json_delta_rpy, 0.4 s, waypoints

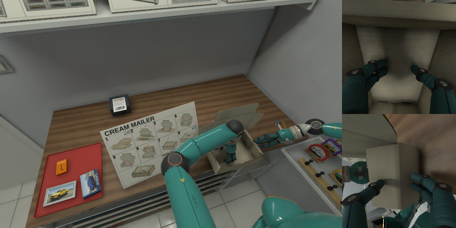R 426 -226 922, 24 77 -60, -1 -61 -79, 56, tips 0 -40 145, 12 34 146, -12 33 146. L 444 -64 860, -2 -11 -99, 100 -3 -1, 51, tips 0 35 145, 12 -33 146, -12 -33 147. Base. Camera 175 320 1605, 62 -20 -76, -29 -96 1

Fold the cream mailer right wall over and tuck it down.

{"right": {"position": {"x": -0.3, "y": 7.9, "z": -10.5}, "rotation": {"roll": -10.0, "pitch": 0.8, "yaw": 0.0}, "grip": 0.30, "thumb": {"thumb_x": 0.0, "thumb_y": 12.0, "thumb_z": 0.0}, "index": {"index_x": 0.0, "index_y": -7.1, "index_z": 0.0}, "middle": {"middle_x": 0.0, "middle_y": -7.8, "middle_z": 0.0}}, "left": {"position": {"x": -0.3, "y": 0.8, "z": -10.3}, "rotation": {"roll": -0.2, "pitch": -0.8, "yaw": 0.0}, "grip": 0.43, "thumb": {"thumb_x": 0.0, "thumb_y": 0.0, "thumb_z": -0.1}, "index": {"index_x": 0.0, "index_y": -6.0, "index_z": 4.0}, "middle": {"middle_x": 0.0, "middle_y": -0.3, "middle_z": 0.0}}, "base": {"forward": -0.1, "left": 0.0, "turn_left": 0.0}}
